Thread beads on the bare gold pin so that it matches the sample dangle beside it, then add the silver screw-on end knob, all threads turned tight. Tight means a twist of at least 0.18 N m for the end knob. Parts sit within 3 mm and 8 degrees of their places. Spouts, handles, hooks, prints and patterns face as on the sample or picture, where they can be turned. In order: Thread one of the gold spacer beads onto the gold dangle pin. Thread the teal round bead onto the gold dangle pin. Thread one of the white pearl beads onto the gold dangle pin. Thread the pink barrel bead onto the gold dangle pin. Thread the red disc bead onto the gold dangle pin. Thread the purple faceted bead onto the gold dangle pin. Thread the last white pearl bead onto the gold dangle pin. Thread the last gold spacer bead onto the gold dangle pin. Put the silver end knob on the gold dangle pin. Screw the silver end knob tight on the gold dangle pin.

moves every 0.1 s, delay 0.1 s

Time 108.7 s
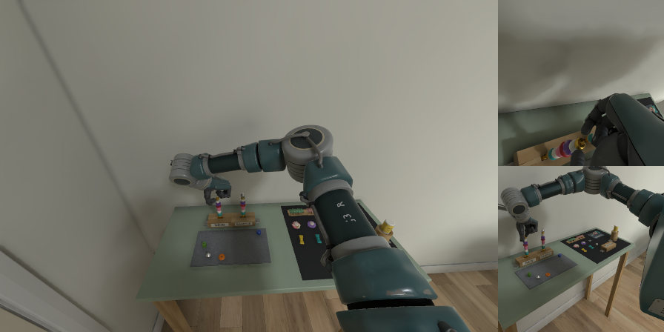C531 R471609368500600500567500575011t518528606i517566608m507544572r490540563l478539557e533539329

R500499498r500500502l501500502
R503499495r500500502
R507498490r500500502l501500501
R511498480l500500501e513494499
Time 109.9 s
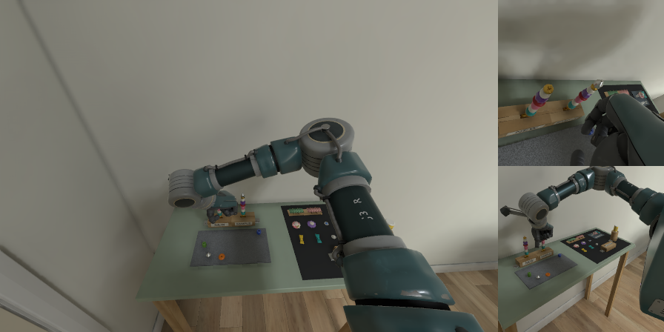C531 R478609348500600500567500575011t518528606i517566608m507544574r490541566l479539560e540535328

R499500499
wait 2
Rt500499501i500501502m500500501
Rt500493509i499509511m499501511
Rt501480517i501523517m498513534
Rt501468516i502534513m499541547
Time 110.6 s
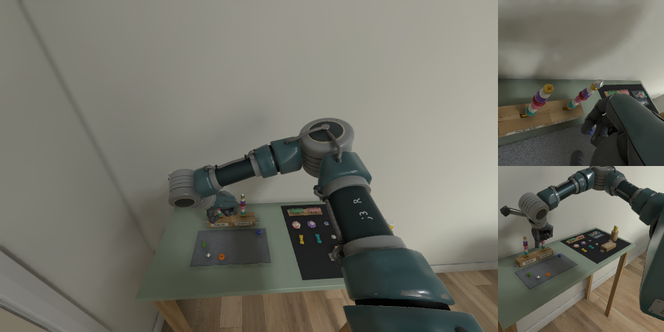C531 R478609348500600500567500575014t518527609i517568612m506544576r490541566l479539560e540535328

Rt499468509i505527506m500554540
Rt498479501i506514501m502550519
Rt497490498i505506499m501528503
Rt498496499m501512499
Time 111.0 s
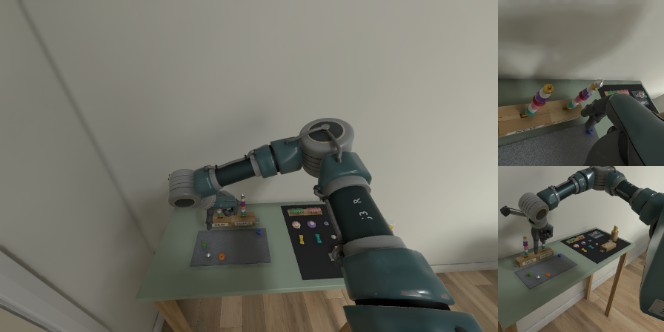C531 R478609348500600500567500575092t517492624i521603625m506594626r490541566l479539560e540535328

hold
Rm500502500
hold
R498501497t500510501i500492501m500495500
R495503495t500515501i500486501m500489500
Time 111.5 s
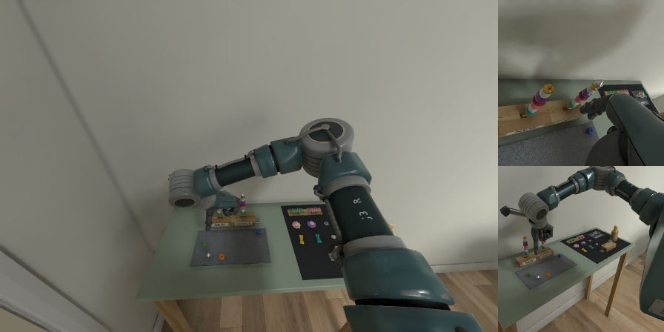C531 R478609348500600500567500575096t515488623i524605624m506606626r490541566l479539560e540535328

R489508491t500515501i500486501m500489500
R483515485t499513500i500489500m500489500
R477522479t500513500i500489500m500488500
R472525475501499500500t500514500i500489500m500488500e466513500
